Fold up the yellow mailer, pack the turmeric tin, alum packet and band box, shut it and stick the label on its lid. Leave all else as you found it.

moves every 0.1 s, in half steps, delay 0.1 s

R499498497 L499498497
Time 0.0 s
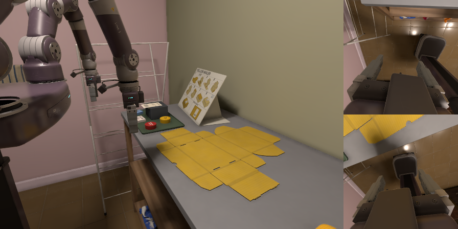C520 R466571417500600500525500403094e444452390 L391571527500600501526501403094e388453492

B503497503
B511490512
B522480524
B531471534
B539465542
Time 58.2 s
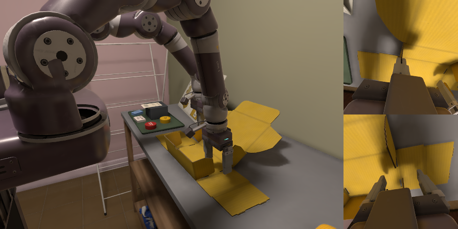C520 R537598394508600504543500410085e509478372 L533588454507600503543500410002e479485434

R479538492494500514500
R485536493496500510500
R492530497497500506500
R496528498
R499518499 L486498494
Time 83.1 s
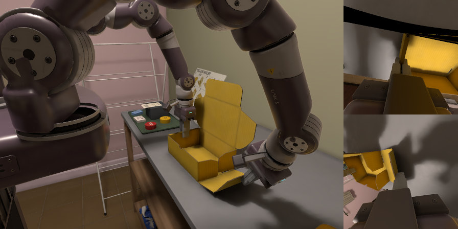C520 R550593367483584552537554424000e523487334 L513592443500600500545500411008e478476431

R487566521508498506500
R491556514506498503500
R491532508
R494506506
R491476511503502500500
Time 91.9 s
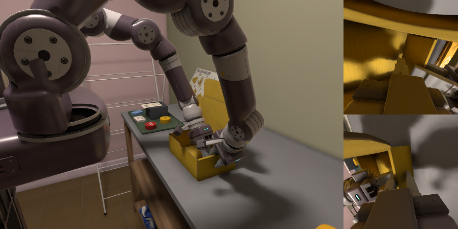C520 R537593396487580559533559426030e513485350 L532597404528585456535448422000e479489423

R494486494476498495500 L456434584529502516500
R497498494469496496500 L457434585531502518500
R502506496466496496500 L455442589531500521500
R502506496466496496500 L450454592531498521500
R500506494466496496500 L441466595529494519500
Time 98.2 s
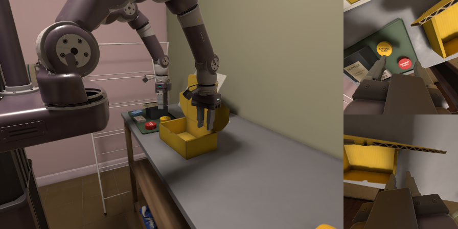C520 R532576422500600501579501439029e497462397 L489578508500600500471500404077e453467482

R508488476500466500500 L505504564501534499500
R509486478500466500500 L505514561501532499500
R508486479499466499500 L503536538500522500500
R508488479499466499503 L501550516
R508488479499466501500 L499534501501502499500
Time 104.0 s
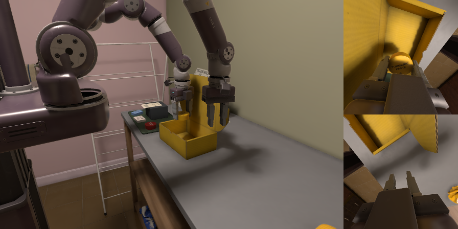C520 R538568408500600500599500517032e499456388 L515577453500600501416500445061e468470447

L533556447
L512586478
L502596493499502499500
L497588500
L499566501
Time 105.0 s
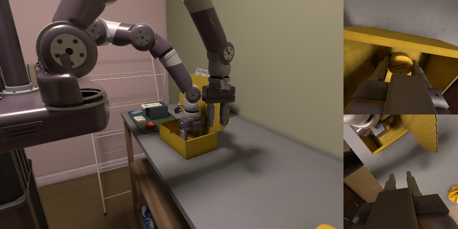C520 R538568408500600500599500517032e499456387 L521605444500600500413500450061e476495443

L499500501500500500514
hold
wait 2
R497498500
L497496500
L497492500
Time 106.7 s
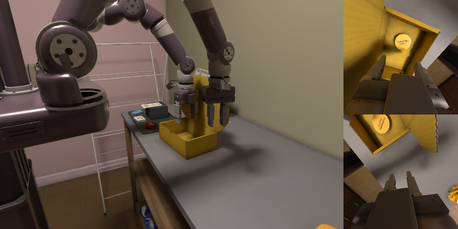C520 R538568408500600500599500517032e499456387 L514578454500600500428500431079e467469449

L459498550500462500500
L461496548501464501500
L461496548501464501500
L459496550500464500504
L458498551500464500500
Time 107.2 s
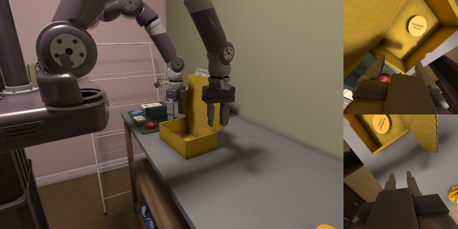C520 R538568408500600500599500517032e499456387 L503578467500600500457500410088e462465458

L456498553501464501500
L449498562501464501500
L440496571503464500500
L434498576500468500500
L431498582500470500500
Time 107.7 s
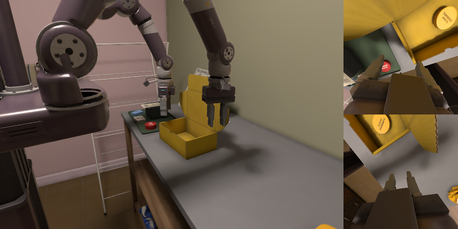C520 R538568408500600500599500517032e499456387 L490578485500600500490500401088e454462470

L430498580501470501500
L431498579501470501500
L431500582501468501500
L431500582501468501500
L431498582501470501500
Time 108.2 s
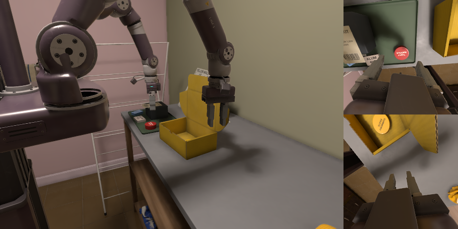C520 R538568408500600500599500517032e499456387 L471578508500600500519500402088e443461485

L430498580501470501500
L431504579501470501500
L437512573501472501500
L459534550503482500500
L480550522
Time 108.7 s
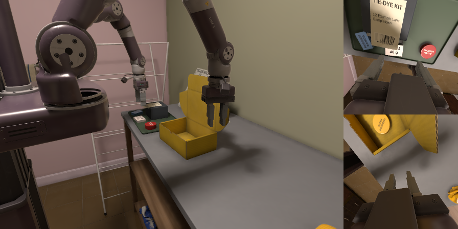C520 R538568408500600500599500517032e499456387 L454580529500600500545500411088e433466497

L494536506501498501500
hold
hold
L499498496
L497502497500500500503
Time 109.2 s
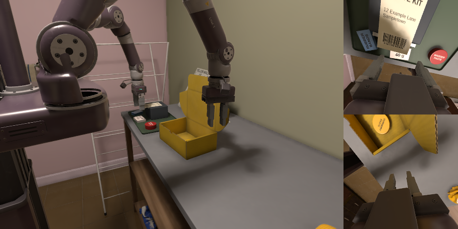C520 R538568408500600500599500517032e499456388 L452587530499600500547500412088e433470499

L493522498
L490542498501498499500
L492558497
L494564497500500500497
L497556497500500500496
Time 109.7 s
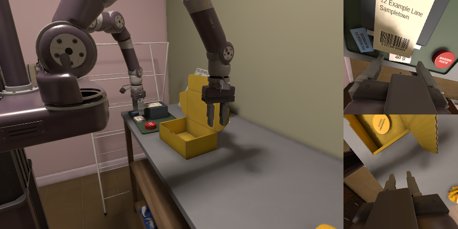C520 R538568408500600500599500517032e499456388 L451597530500600500548500412091e434480502

L500542497
L500520497
hold
hold
L499498499500500500497
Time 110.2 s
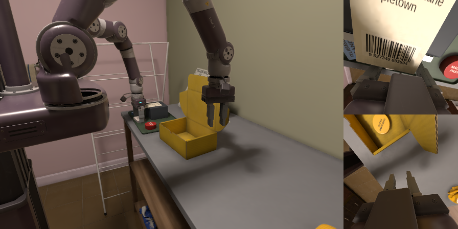C520 R538568408500600500599500517032e499456387 L451605530500600500548500412087e435485504

L499498499500500500496
hold
L499498499501500499497
hold
L500498497500500500497
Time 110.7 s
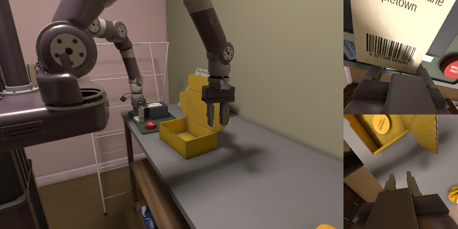C520 R538568408500600500599500517032e499456388 L450605530500600500548500412080e435485504

hold
L500498500500500500497
hold
L499496499500500500497
hold
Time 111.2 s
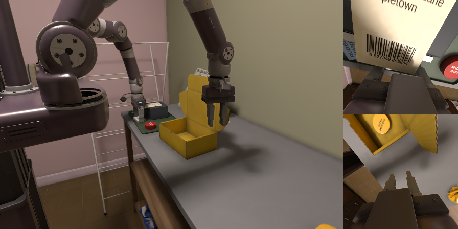C520 R538568408500600500599500517032e499456388 L451605530500600500548500412074e435485504

hold
hold
hold
L499466499
L499432499
L500408497
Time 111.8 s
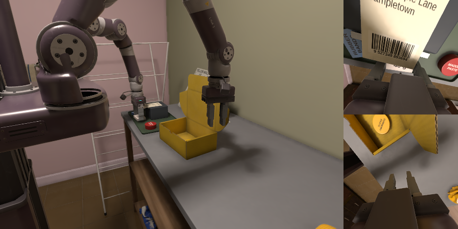C520 R538568408500600500599500517032e499456388 L451598531500600500548500412073e434479502

Re500502500 L503398494500502500500e492418477
L513406482500510500500
L528426465500520500500
L541456447499530501500
L550482436499536501500
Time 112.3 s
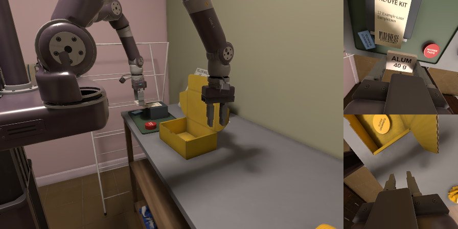C520 R538568408500600500599500517032e499456387 L456577524500600501535501406073e435461493

L553496433500538500500
L551498435499538499500
L553498434499538499500
L551496435500538500500
L553496434500538500500
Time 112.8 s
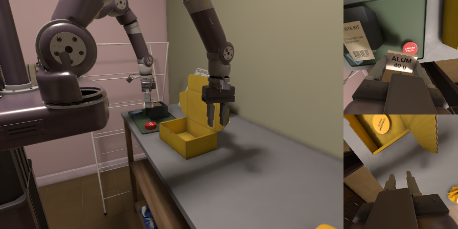C520 R538568408500600500599500517032e498456387 L471577506500600501500501400073e445459482

L553498434497538500500
L554498435497538500500
L554498435499536499500
L553498434499536499500
L553496436499538499500
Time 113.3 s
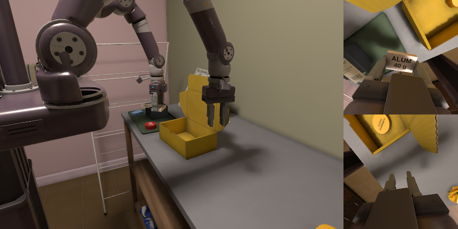C520 R538568408500600500599500517032e498456387 L486577488500600501465501406073e454460471

L550498439499538499500
L547500442499538499500
L547498447499538499500
L542500454499538499500
L538502459499538499500
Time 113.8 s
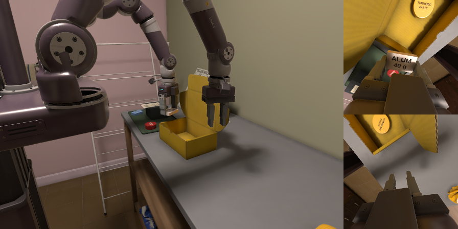C520 R538568408500600500599500517032e498456387 L499577473500600500434500425073e460463461

L535502461499536499500
L536506463499536499500
L532520467500534500500
L522554477500524500500
L510586488499512499500
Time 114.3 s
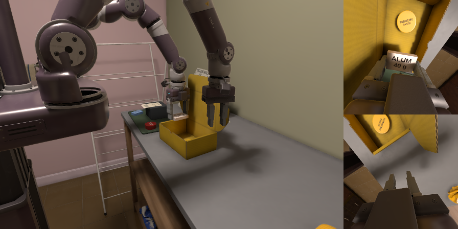C520 R538568408500600500599500517032e498456387 L508583464499600500414500449073e467471455

L502598496500504497500
L497590500
L496570501
L496546501
L496524501
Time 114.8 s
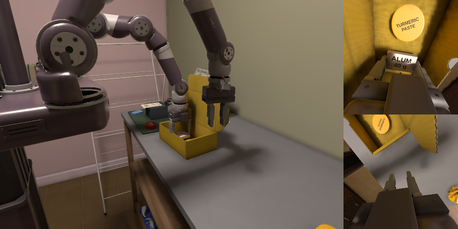C520 R538568408500600500599500517032e498456387 L509605463500600500413500450073e472489456

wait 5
L499500501
hold
hold
L497500500500500500514
hold
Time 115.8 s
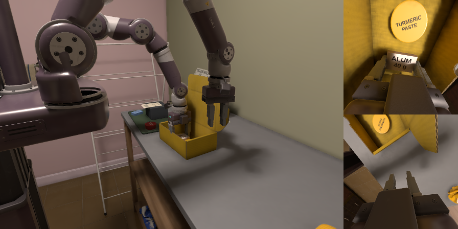C520 R538568408500600500599500517032e498456387 L509605464500600500413500450073e472489456

hold
hold
hold
L499496501
L499492501
L497466500
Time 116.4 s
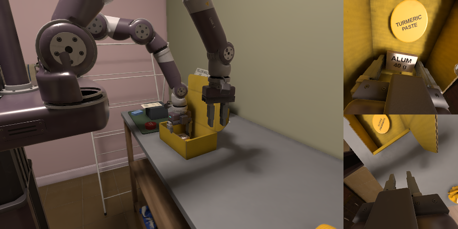C520 R538568408500600500599500517032e498456387 L509605464500600500413500450087e472489456

L497436500
L499410499
L496400504500500500497
L481412524500492500500
L462432547499486501500
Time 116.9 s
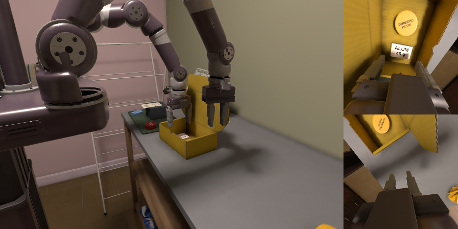C520 R538568408500600500599500517032e498456387 L507583466501600501415501448084e466470456

L446460568499482501500
L437484582499480501500
L434496587500484503500
L435498589501488501500
L437498587
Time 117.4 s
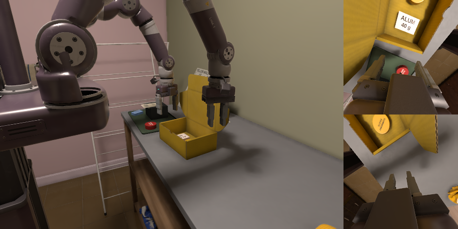C520 R538568408500600500599500517032e499456387 L492578488501600500423500436084e456463470

L435498589500494500500
L437498590
L435500592501496501500
L435500592501494501500
L437498590
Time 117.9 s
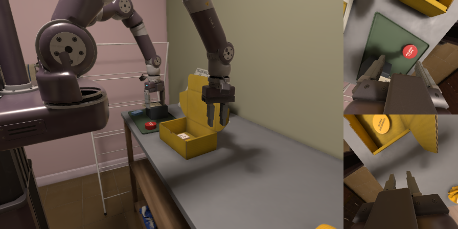C520 R538568408500600500599500517032e499456387 L475578513501600499426500433084e446464486

L438498589503496500500
L438500589503496500500
L438500589501496501500
L437500590501496501500
L437498590501494501500
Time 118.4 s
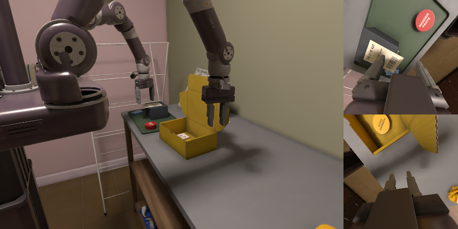C520 R538568408500600500599500517032e499456387 L459578537501600500428500430084e434468499

L438500589
L438504589503496500500
L443512582503496500500
L460534554
L480552525
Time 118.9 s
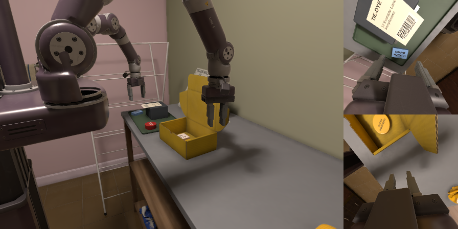C520 R538568408500600500599500517032e499456387 L444582559500600499431500428084e425479510

L494536508503498500500
hold
hold
L499498496500500500500
hold
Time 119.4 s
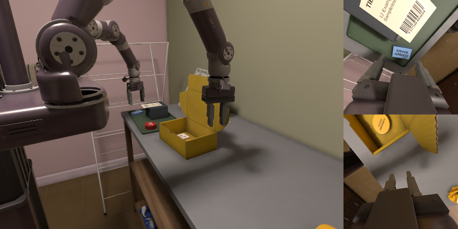C520 R538568408500600500599500517032e499456387 L443587560500600500431500427084e425484511

hold
hold
hold
L500496494
hold
L500496494
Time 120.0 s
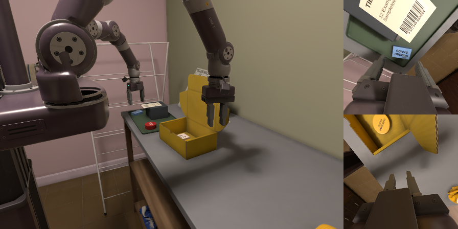C520 R538568408500600500599500517032e498456387 L444587560500600500431500427084e425483511

hold
hold
L500518497
L500540494500502500497
L500556494
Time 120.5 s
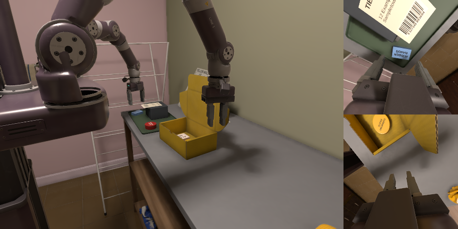C520 R538568408500600500599500517032e498456387 L444590559500600500431500427082e425487512

L500558497501500499497
L500550497
L499538496
L499520496
hold
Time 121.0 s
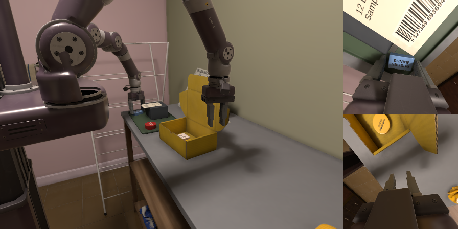C520 R538568408500600500599500517032e498456387 L444604559500600500431500428078e426497513

hold
L500496497500500500497
L500496497500500500496
hold
L499498499500500500497
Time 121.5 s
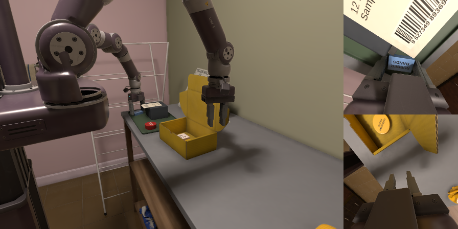C520 R538568408500600500599500517032e498456387 L444604559501600500431500428074e426497513

hold
L500498497500500500497
hold
L500496497501500501497
hold
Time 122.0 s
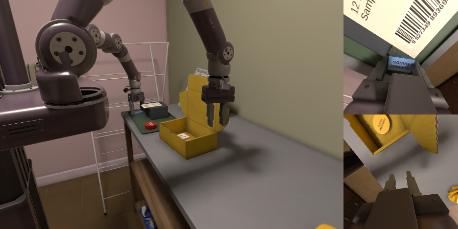C520 R538568408500600500599500517032e498456387 L444604559500600500431500428066e426497513

hold
L497498497500500500497
hold
L499498499500500500496
L500496497500502500509
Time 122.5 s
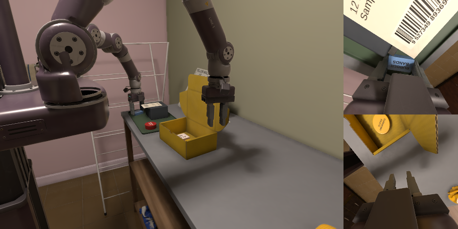C520 R538568408500600500599500517032e498456387 L444604559500600500431500428064e426497513

hold
L500498497501500499497
L499498499501498499509
hold
L500496497500500500500
